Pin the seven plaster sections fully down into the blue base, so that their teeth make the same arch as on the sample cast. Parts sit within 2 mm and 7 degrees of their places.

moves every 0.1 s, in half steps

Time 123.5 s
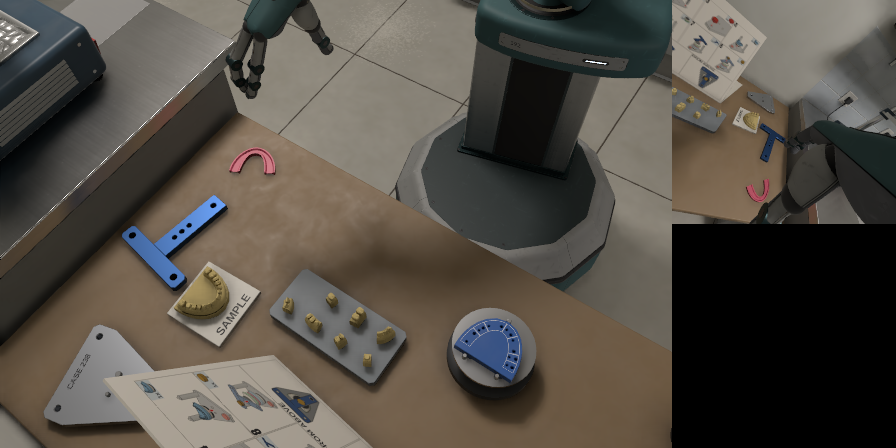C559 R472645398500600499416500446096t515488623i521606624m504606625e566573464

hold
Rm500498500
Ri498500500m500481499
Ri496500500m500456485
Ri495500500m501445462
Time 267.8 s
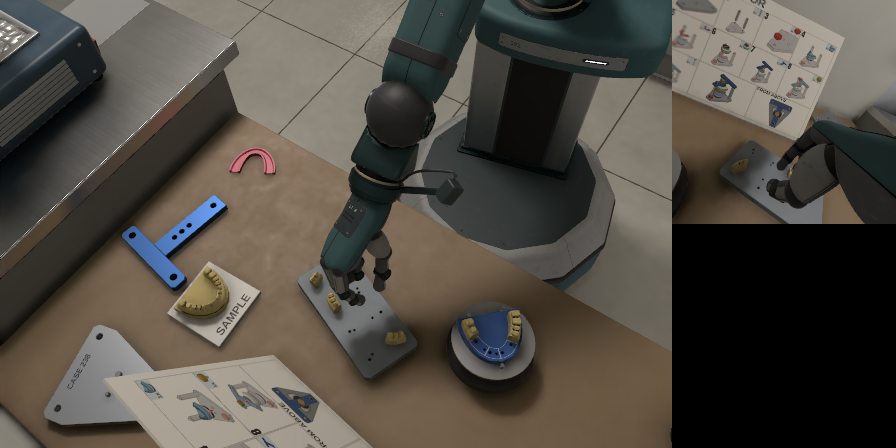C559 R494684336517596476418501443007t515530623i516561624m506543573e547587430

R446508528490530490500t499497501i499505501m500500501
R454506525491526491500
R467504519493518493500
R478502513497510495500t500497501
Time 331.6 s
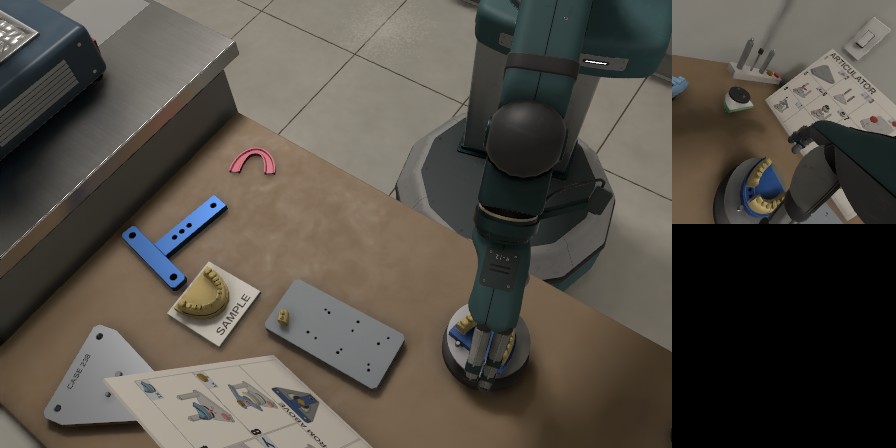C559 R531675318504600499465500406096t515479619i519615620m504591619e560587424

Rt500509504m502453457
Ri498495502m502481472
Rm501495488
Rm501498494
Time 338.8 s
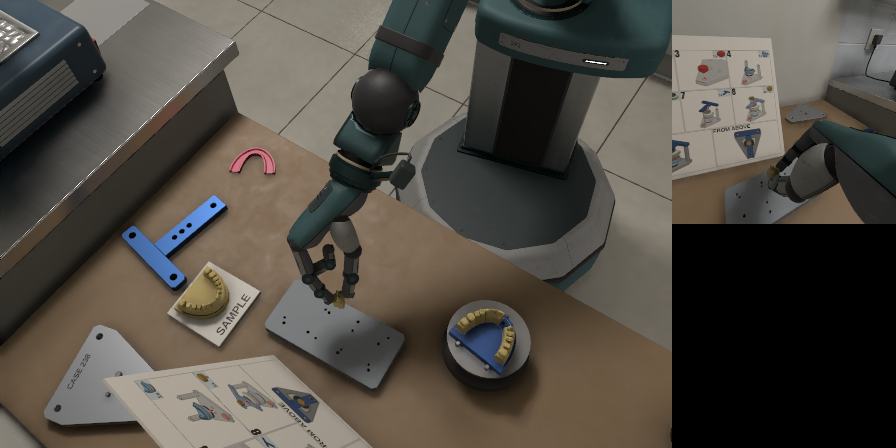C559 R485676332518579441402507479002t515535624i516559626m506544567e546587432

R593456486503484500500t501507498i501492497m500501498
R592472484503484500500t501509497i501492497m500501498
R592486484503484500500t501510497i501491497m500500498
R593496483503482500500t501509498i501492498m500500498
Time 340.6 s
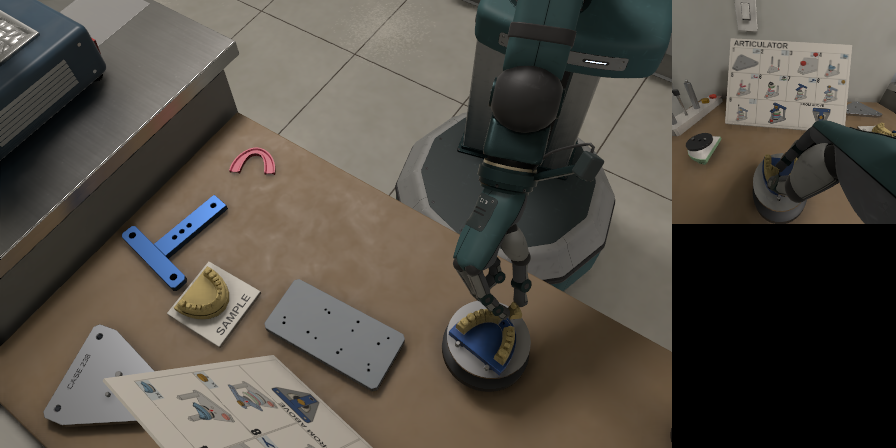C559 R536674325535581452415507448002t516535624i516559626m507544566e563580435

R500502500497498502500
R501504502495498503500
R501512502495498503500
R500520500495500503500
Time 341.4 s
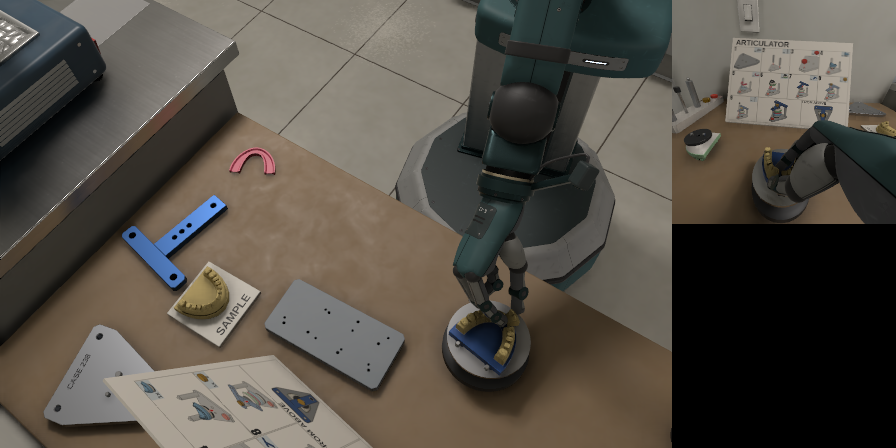C559 R536679325534580450415503447002t516535624i516559626m507544566e562582433

R497504500
hold
R494500499
R494500499500502500500
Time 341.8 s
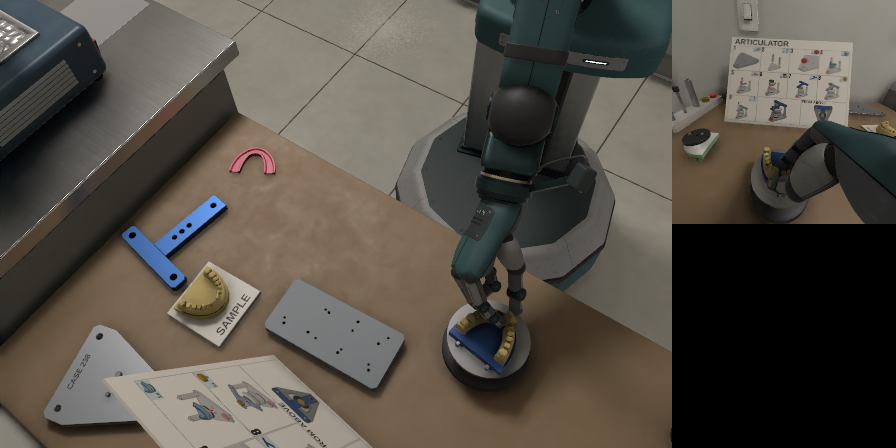C559 R535680325534580450415503447002t516535624i516559626m507544566e562582432

R494502499
R497502500
R500504500
R500506500
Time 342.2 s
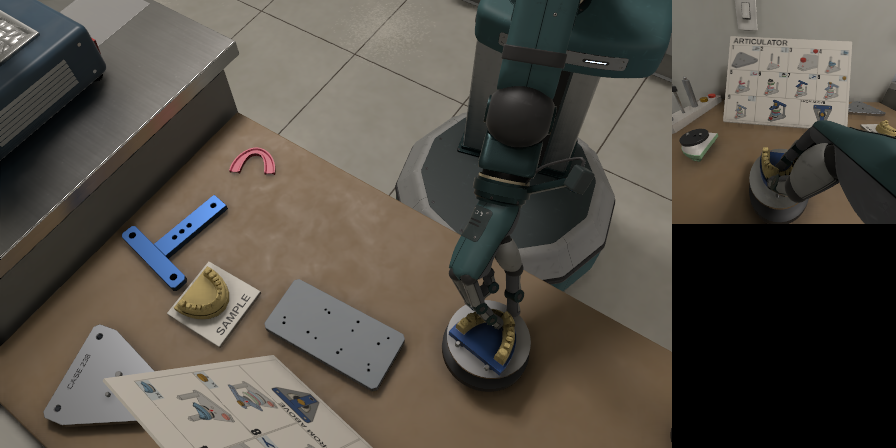C559 R535681325533580449415503448002t516535624i516559626m507544566e562582432

R500506500
R500504500
hold
hold
R500502500500500500500
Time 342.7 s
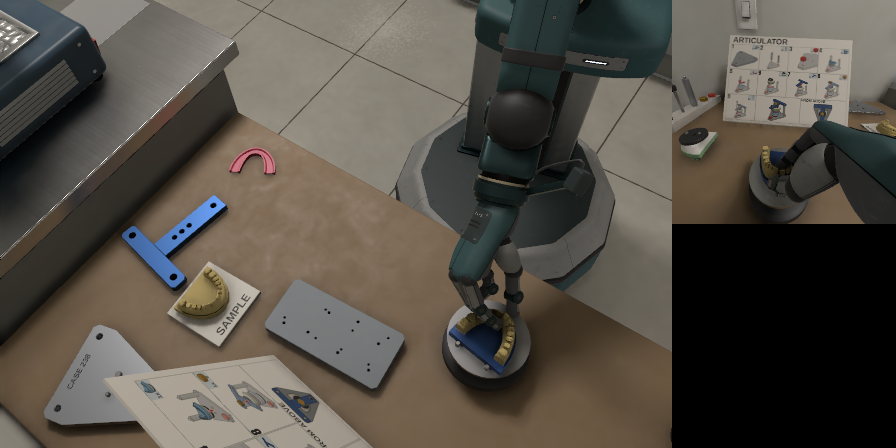C559 R535681325533580449415503448002t516535624i516559626m507544566e562582431

hold
hold
hold
R501504502
R501508502
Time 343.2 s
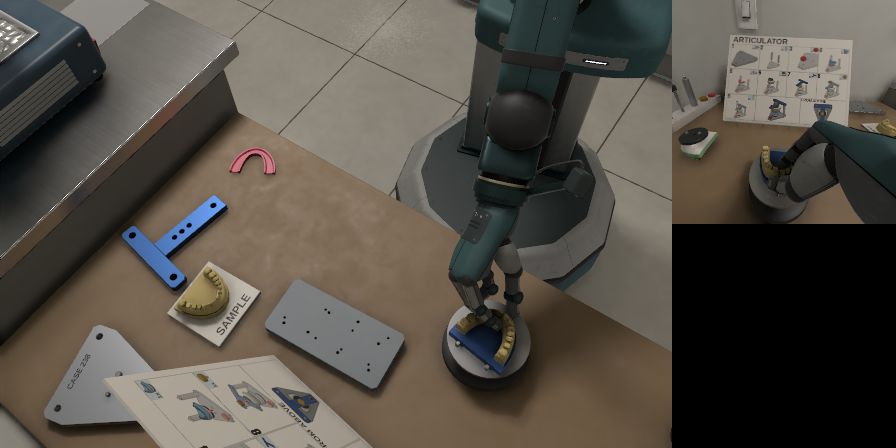C559 R535682325533579449415503448002t516535624i516559626m507544566e561583431

R500508500
R500504500
R500504500t499504499i500494498m500500501
Rt500506498i501493497m500501500
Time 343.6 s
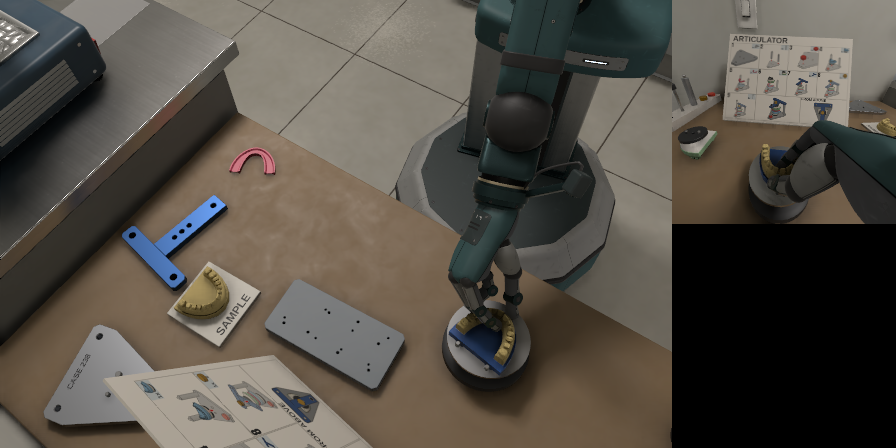C559 R535682325533579449415502448002t516535624i516559626m507544566e561583431

Rt500507498i501492497m500501499
Rt500508498i501491497m500501498
R500500500t500509497i501490497m500500498
Rm500500498
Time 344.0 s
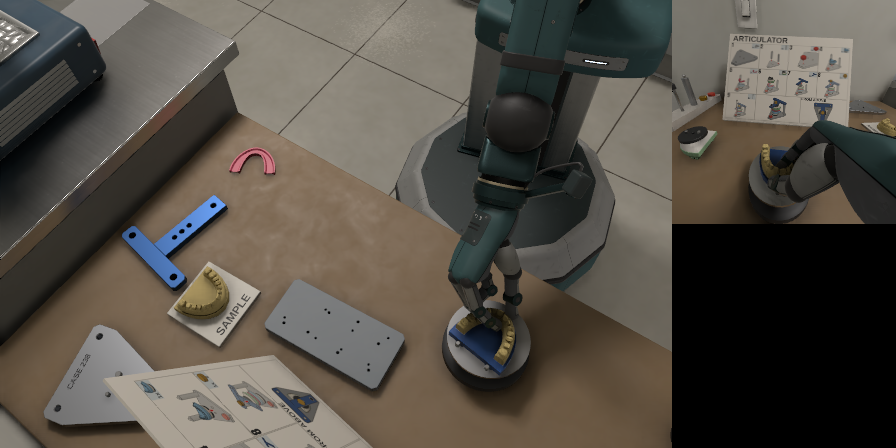C559 R535683325533579449415503448002t516535624i516558625m507545564e561583430

hold
hold
R500500500
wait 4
Rt500505499i501495499
Rt500501500i500499500
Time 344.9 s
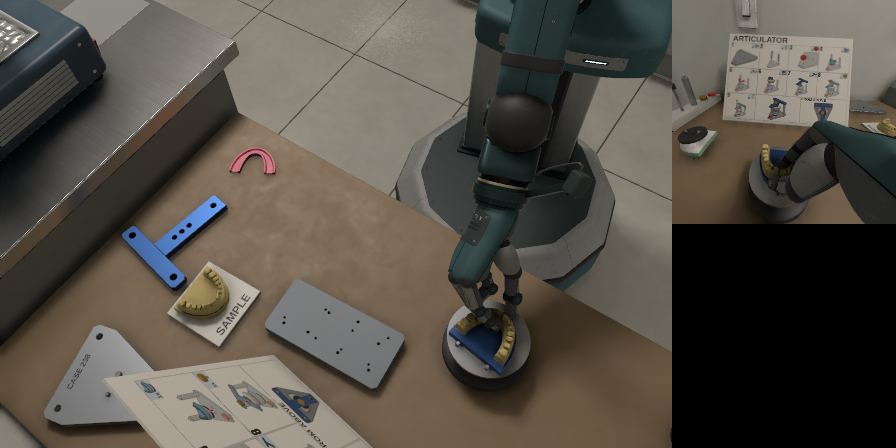C559 R535682325533580449415503448002t515535624i516558625m507545563e561583431

Rt500498500i500502500
Rt500496500i499504500
Rt500495500i499506500m500500502
Rt500495500i499506500m500498504
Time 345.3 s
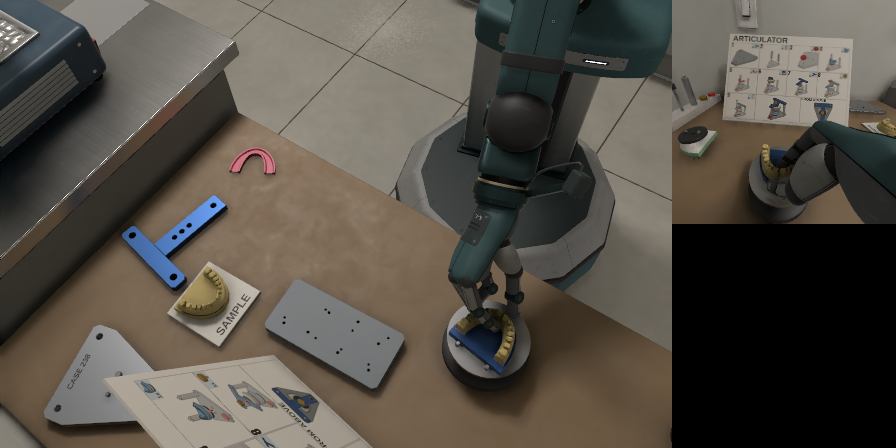C559 R535682325533580449415503448006t515532624i516561625m507545563e561583431

Rt500497500i499506500m500499507
Rm500500505
Ri500504500m500500503
Rm500500502
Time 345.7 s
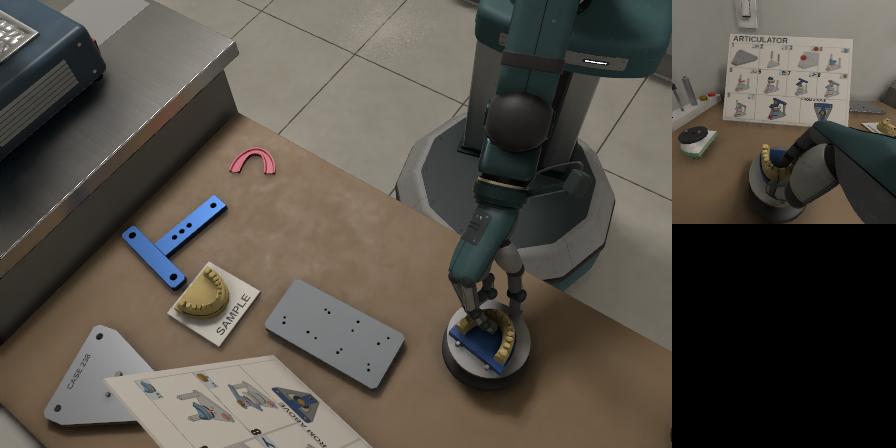C559 R535682325533580449415503448012t515528624i515566625m507544570e561583431

Rm499500503
Rm499500503
Ri499501500m499500504
Rt500496500i499505500m500500504
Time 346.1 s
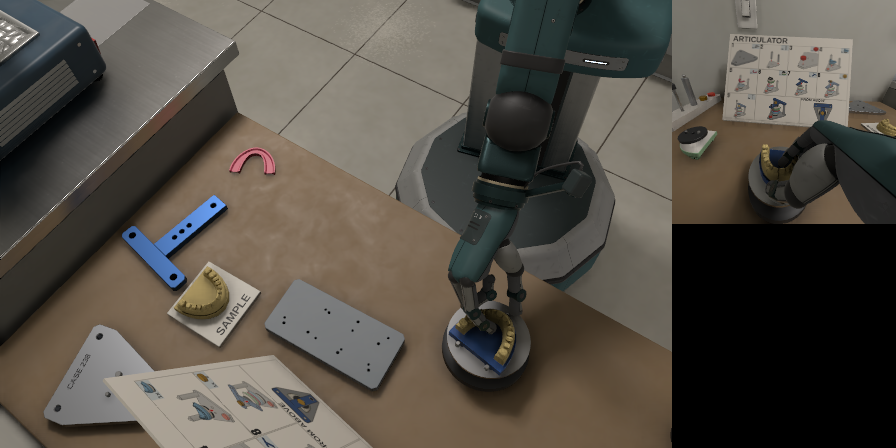C559 R534682325533580449415502448012t515528624i516567625m506543573e561583431

R502496499t500485500i499518500m500501504
R500490500i499520500
R498472504500500500500i499518499m500501501
R496452508498500501500i500502500m500500499
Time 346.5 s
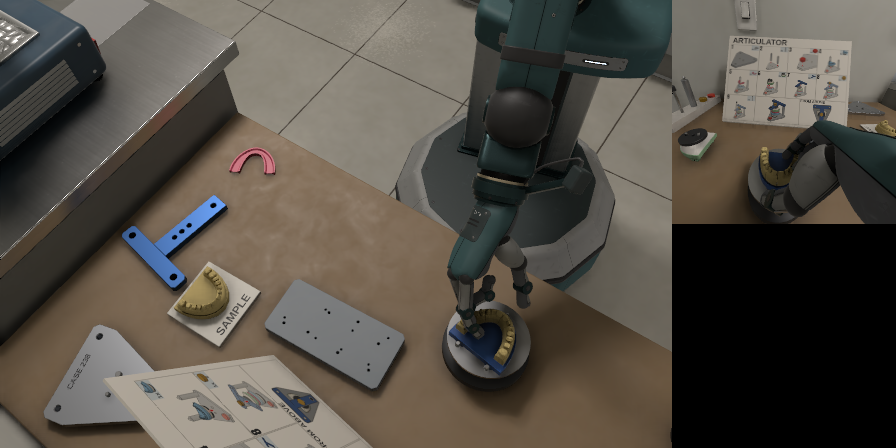C559 R534680325533580449415502448035t515515624i515586625m506544576e562582433

R483438522496502505500i500495500m500500498
R468432538497502510500
R461432545498502511500i500496500
R461436545498504511500
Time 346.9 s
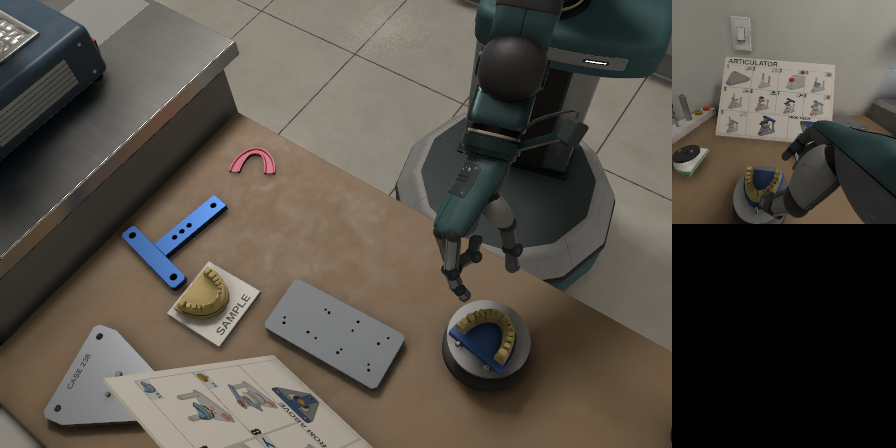C559 R528666332528580447414496449035t515513624i515581625m506544575e564577444

R469450536497502510500
R480468524499502506500
R490484510
hold
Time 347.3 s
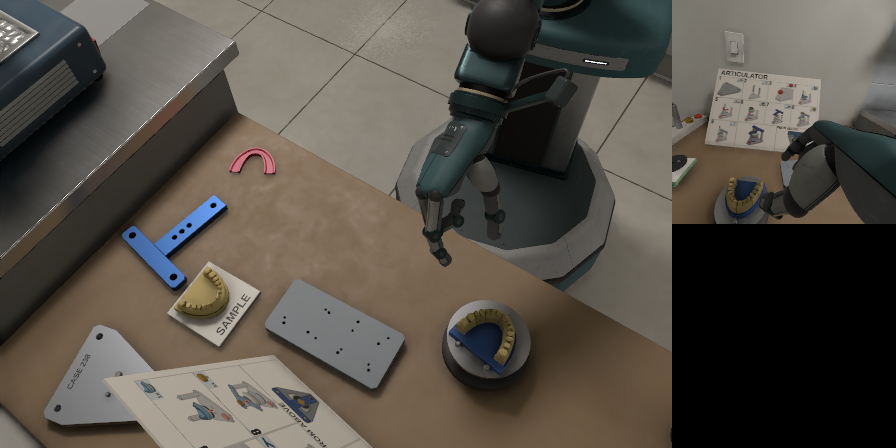C559 R524658337523581446413492451034t515513624i515580625m506544575e566574451

R498500501
hold
R500500500498500501500
hold
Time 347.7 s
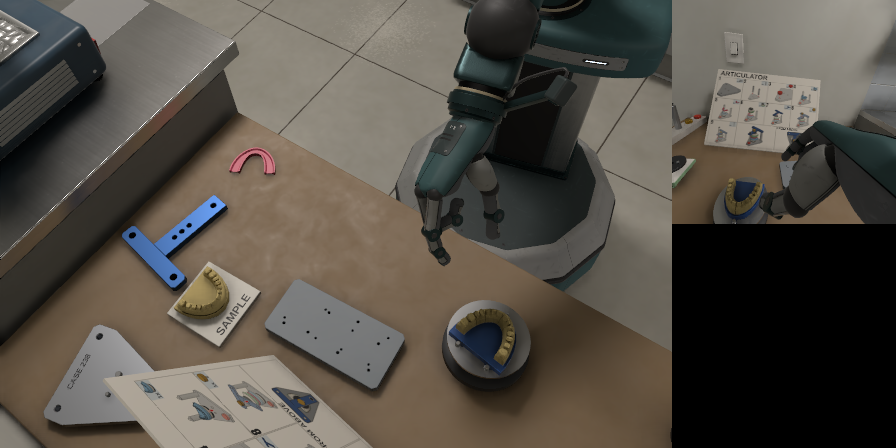C559 R523658337523581445413491451034t515513624i515580625m506544575e566574451

R500500500500500500500
hold
hold
hold
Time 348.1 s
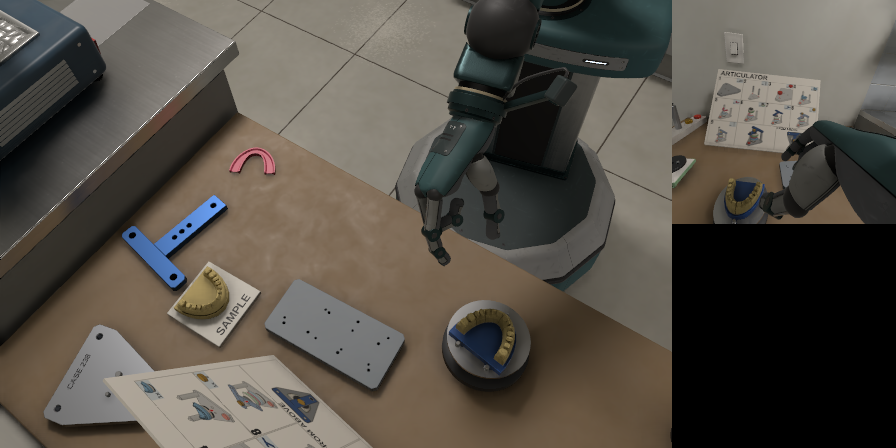C559 R523658337523581446413491451034t515513624i515580625m506544575e566574451

hold
hold
hold
hold
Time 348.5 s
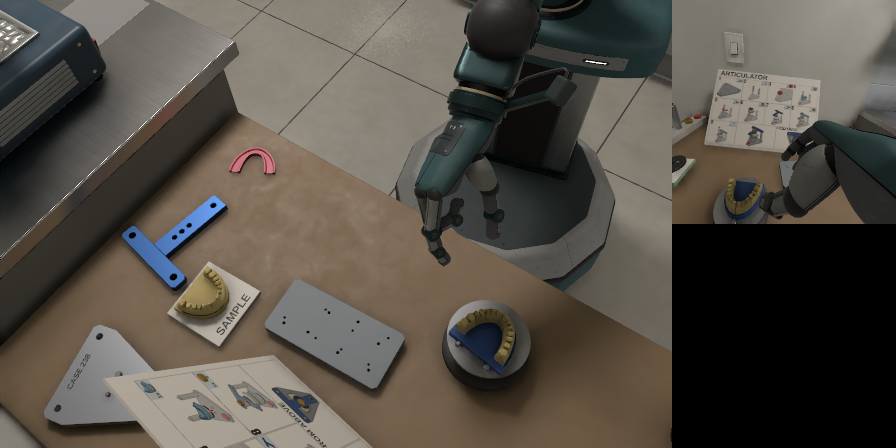C559 R523658337523581446413491451034t515513624i515580625m506544575e566574451

done
